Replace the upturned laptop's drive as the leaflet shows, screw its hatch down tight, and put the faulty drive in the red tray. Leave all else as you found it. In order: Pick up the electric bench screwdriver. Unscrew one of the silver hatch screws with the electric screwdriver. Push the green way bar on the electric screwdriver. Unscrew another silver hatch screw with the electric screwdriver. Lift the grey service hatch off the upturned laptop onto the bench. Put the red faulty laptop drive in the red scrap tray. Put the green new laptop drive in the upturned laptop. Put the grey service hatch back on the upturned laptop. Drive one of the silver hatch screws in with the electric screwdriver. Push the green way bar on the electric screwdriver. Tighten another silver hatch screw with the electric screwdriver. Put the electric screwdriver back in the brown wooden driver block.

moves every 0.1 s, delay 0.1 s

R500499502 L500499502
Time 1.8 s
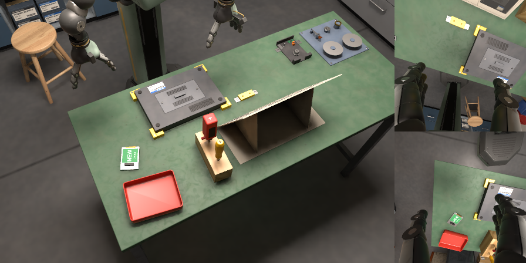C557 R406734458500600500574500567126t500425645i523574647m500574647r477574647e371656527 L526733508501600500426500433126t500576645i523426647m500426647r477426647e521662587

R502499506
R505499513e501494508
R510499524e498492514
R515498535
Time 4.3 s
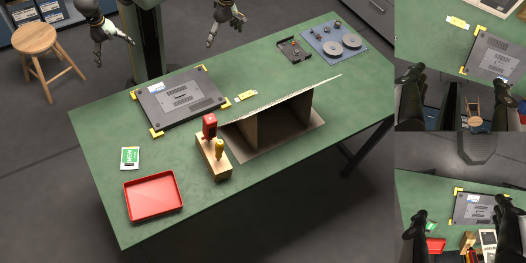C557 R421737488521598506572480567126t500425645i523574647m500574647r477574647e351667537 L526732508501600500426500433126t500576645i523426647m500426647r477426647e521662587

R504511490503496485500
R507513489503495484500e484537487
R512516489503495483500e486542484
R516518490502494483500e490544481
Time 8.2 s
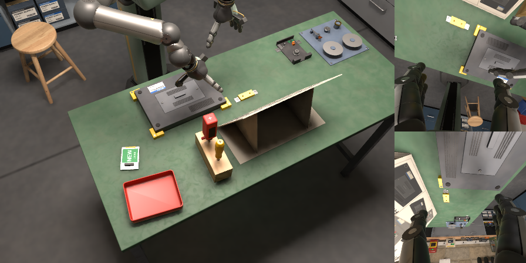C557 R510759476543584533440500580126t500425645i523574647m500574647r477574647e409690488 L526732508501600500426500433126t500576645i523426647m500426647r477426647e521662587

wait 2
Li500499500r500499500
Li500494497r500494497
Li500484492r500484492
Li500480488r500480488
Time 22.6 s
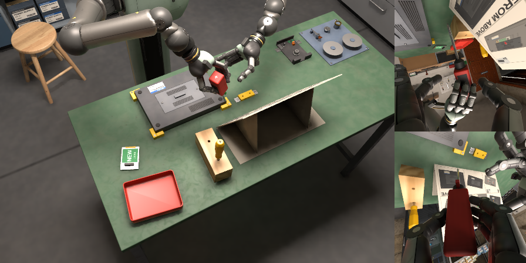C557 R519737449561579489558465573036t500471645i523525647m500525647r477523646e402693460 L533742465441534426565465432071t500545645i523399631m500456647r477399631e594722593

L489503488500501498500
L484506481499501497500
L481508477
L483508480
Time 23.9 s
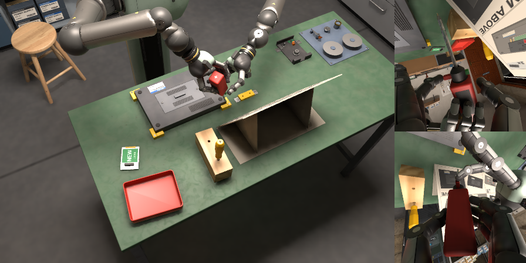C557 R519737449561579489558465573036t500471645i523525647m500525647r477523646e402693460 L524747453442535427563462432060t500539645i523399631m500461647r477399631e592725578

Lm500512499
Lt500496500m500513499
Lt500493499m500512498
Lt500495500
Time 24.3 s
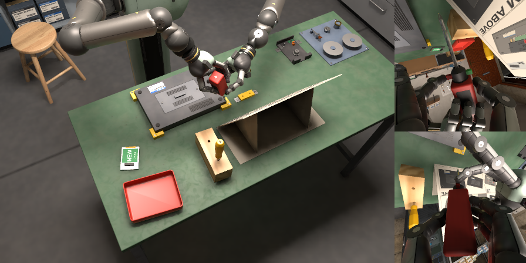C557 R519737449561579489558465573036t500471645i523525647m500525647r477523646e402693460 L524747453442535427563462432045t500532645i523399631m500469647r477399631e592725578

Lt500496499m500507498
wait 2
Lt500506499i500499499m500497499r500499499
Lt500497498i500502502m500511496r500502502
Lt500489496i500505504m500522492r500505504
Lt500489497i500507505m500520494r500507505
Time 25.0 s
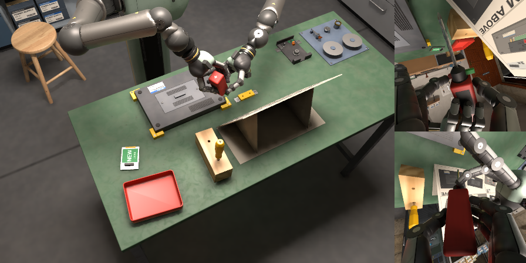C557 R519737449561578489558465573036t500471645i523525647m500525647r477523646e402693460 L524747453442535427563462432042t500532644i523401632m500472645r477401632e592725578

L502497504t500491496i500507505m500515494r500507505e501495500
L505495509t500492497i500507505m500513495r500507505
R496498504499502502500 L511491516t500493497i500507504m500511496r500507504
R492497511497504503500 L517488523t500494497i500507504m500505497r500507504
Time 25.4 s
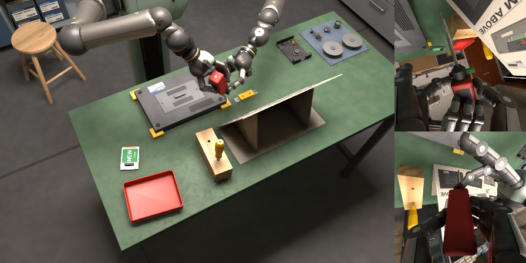C557 R519737449560579488559466573036t500472645i523525646m500525646r477523646e402692460 L526745456442535427563463432033t500530643i523410639m500479642r477410639e593723582

R488495523496507504500e505484506 L520487530501500498500t500498498i500506504m500502498r500506504
R485492535494510506500e507470512 L518492535505501497500t500516500i500484488m500477502r500484488
R481491543493513508500e513453522 L513500538511502494500i500484488m500477502r500484488
R477491549493515509500e519440535 L506513540518503490500t500514500i500485489r500485489
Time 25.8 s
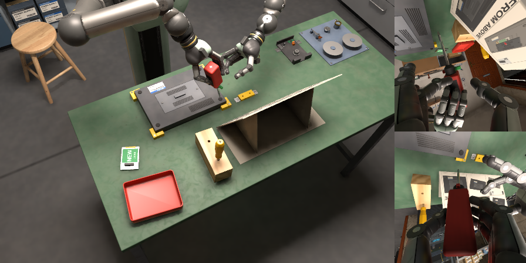C557 R514735460553582476569475567036t500472645i523525646m500525646r477523646e403685463 L534742469443541429561464430042t500532641i523408637m500472642r477407637e594720593

R476491550493516510500e523435547 L501521540523503487500
R475491550493516511500e528435559 L499525540525503485500
R477498543494515510500e527448558 L498526540525504485500
R482510533496512508500e524464549 L497526540525504485500
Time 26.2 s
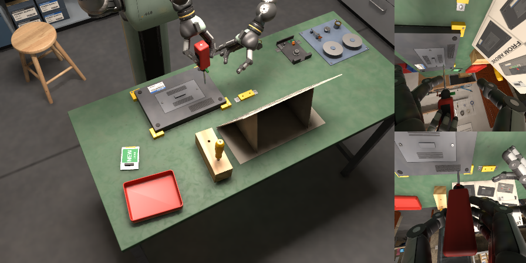C557 R504732482533584457585493552036t500472645i523525646m500525646r477523646e413658482 L535752486451571449553478418064t500542641i523397629m500460643r477397629e594713595

R489518519499507505500e518480534 L498523536523503486500
R494519508500503503500e512492517 L498521531521503487500e495480476
R497513502e507500503 L498516524516502489500e494479481
R499506501e504502498 L497510517511502492500e495484486
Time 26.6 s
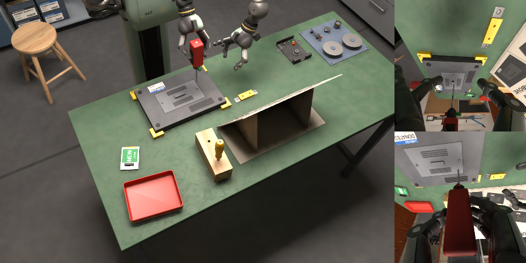C557 R500740488523585452590500544036t500472645i523525646m500525646r477523646e421648497 L536763503466591479546497411065t500542641i523397629m500459642r477397629e592704585

R499502502e502502498 L498506511507501495500e497490490
R499501502e501501498 L499502505
Re500501498
hold
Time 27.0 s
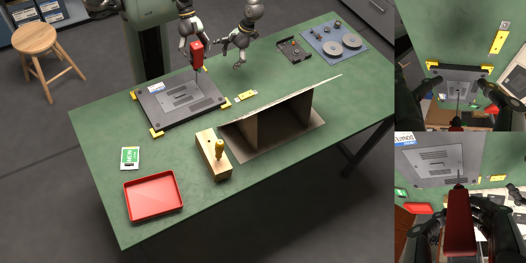C557 R501741489523585453590500544036t500472645i523525646m500525646r477523646e422648497 L536765506470594484546500411065t500542641i523397629m500459642r477397629e591701582

hold
hold
L498499501
hold
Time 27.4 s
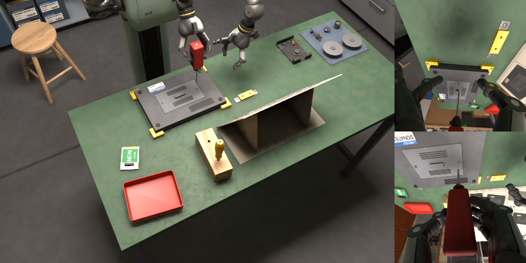C557 R500741489523585453590500544036t500472645i523525646m500525646r477523646e422648497 L536765506470594485545500411065t500542641i523397629m500459642r477397629e591701582

hold
R499504502
R500510503
R500513503
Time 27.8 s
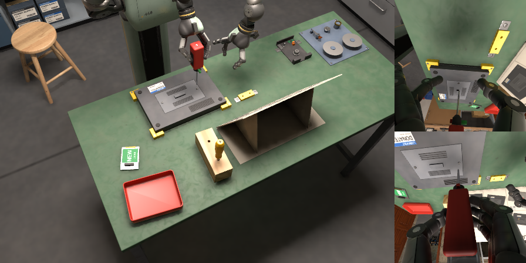C557 R501744489523585453590500544036t500472645i523525646m500525646r477523646e424649497 L535765506470594484545500411065t500542641i523397629m500459642r477397629e591701582

R501513503501500500500
R500510503
R499507502
R498505501
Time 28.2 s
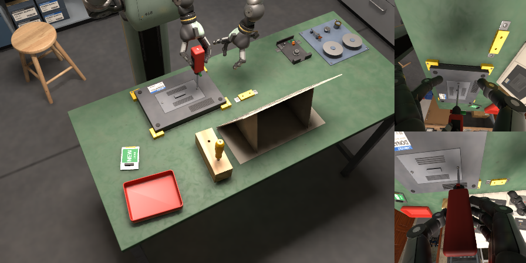C557 R501748490522586453590500544036t500472645i523525646m500525646r477523646e426651495 L536765506470594485545500411065t500542641i523397629m500459642r477397629e591701582

R498504501
R499503501
R499503501
R498503501e504501501
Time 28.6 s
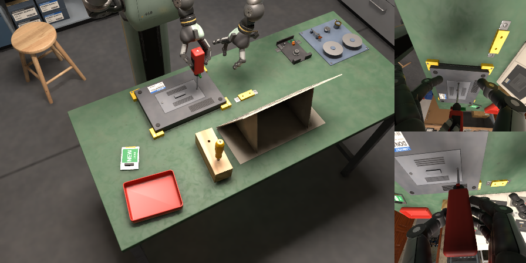C557 R502750490522586453590500544036t500472645i523525646m500525646r477523646e428652495 L535765506470594484545500411065t500542641i523397629m500459642r477397629e591701582

R498506501e505501501
R498508500
R498509500
hold
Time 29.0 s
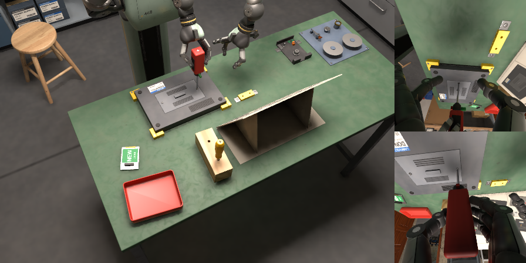C557 R502751490523585453590500543036t500472644i523525646m500525646r477523646e428651495 L535764506470594484545500411065t500542641i523397629m500459642r477397629e591701582

hold
hold
hold
hold
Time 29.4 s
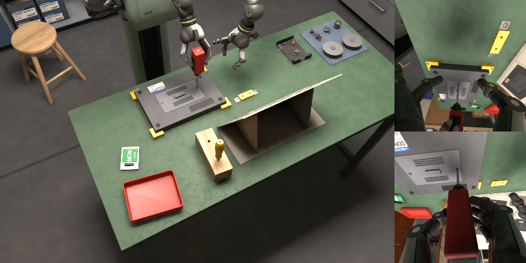C557 R502751490523585453590500543036t500472644i523525646m500525646r477523646e428651495 L535765506470594484545500411065t500542641i523397629m500459642r477397629e591701582

hold
hold
hold
hold
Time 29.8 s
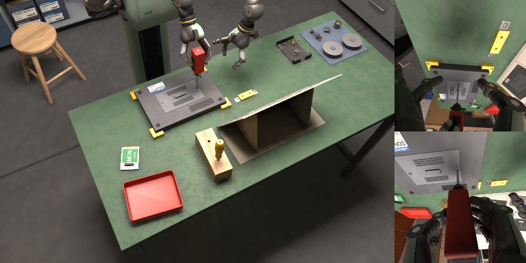C557 R502750490523585453590500543036t500472644i523525646m500525646r477523646e428651495 L535765506470594484545500411065t500542641i523397629m500459642r477397629e591701582

hold
hold
hold
hold
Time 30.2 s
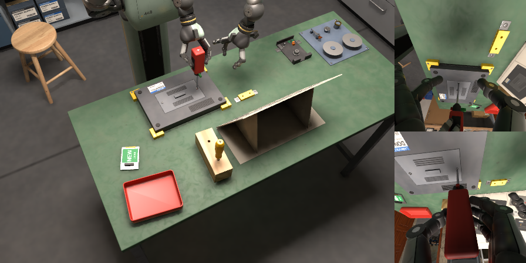C557 R502750490523585453590500543036t500472644i523525646m500526646r477523646e428651495 L535765506470594484545500411065t500542641i523397629m500459642r477397629e591701582

R498509499
hold
hold
R497510500
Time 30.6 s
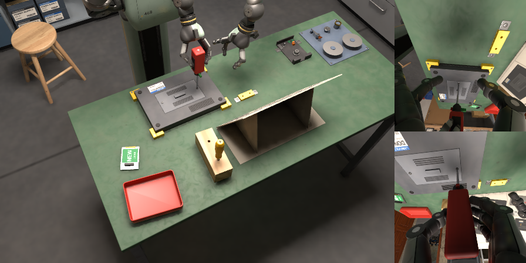C557 R502750490523585453590500543036t500472644i523525646m500525646r477523646e428651495 L535765506470594484545500411065t500542641i523397629m500459642r477397629e591701582

hold
hold
hold
hold
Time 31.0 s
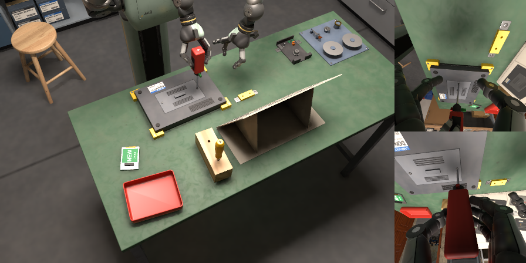C557 R502750490523585453590500543036t500472644i523525646m500525646r477523646e428651495 L535764506470594484545500411065t500542641i523397629m500459642r477397629e591701582

hold
hold
hold
R498507500
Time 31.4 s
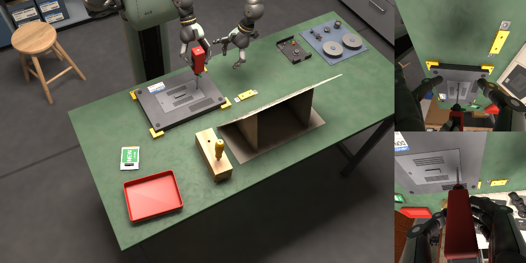C557 R502750490523585453590500543036t500472644i523525646m500525646r477523646e428651495 L535764506470594484545500411065t500542641i523397629m500459642r477397629e591701582

R498503500
R498500499
R498496500
R498489501
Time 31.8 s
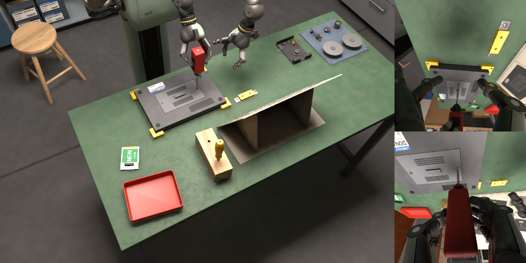C557 R502750490522586453590500544036t500472644i523525646m500525646r477523646e428651495 L536765506470594485545500411065t500542641i523397629m500459642r477397629e591701582

R497482501500501500500
R492475498500504500500
R484472494500509500500
R471479486500517500500e482487514
